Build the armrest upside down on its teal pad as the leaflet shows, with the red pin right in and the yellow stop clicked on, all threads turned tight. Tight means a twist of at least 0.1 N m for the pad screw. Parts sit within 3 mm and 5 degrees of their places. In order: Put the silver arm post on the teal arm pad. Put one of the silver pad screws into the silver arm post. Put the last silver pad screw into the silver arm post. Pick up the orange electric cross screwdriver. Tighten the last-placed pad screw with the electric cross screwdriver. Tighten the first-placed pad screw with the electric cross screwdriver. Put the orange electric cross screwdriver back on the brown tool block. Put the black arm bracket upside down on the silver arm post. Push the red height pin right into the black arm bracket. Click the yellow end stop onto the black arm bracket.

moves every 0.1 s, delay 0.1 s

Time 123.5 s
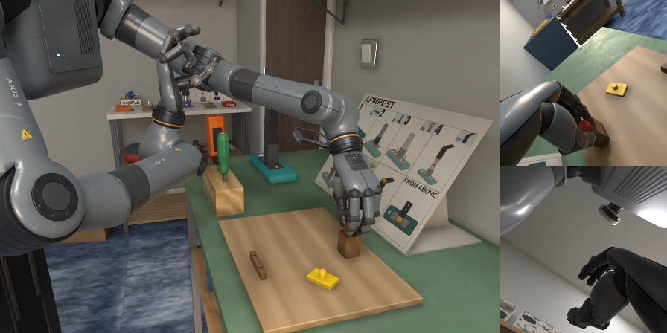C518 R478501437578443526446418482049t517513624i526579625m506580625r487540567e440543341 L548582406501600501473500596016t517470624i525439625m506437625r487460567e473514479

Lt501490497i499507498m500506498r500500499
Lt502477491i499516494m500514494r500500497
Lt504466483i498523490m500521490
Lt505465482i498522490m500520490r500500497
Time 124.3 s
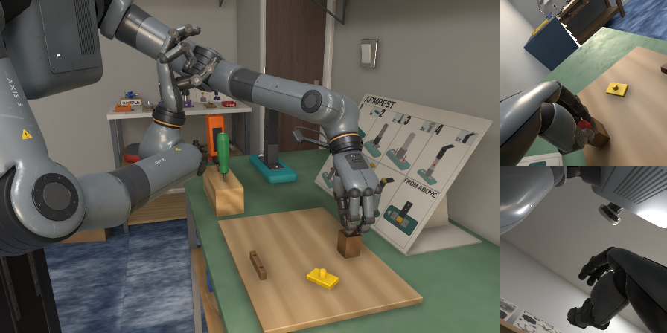C518 R478501437578443526446418482049t517513624i526579625m506580625r487540567e440543341 L548581407500600501473500596011t516467623i525441624m506438624r487460561e473514480

L500470501
L499464500500501498500r500499497
L499462500500503495500
L498463500500505490500
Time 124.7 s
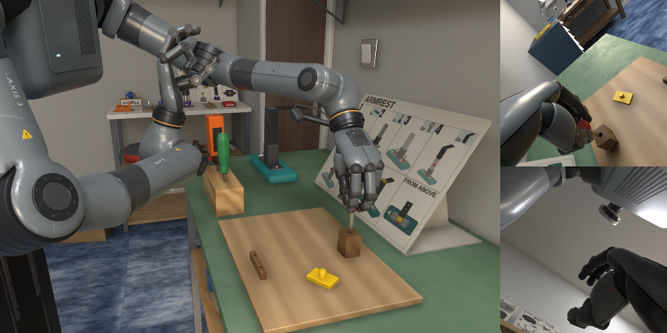C518 R478501437578443526446418482049t517513624i526579625m506580625r487540567e440543341 L548567407504600501474501597011t516467623i525441624m506438624r487459558e474511485

L498465500500507487500t506465483r500499499e499491521
L497468501500508485500
L498467501500508484500
L497468501499508485500
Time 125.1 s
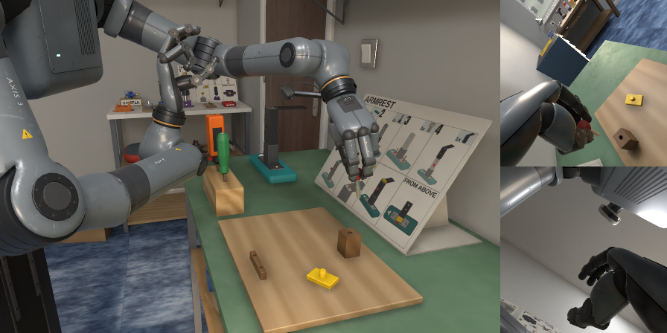C518 R478501437578443526446418482049t517513624i526579625m506580625r487540567e440543341 L548552407526597499486504599011t516467623i525441624m506438624r487458557e473508494

L498467500500508485500
L498468500500508484500
L498468500500508484500
L498468501500507485500
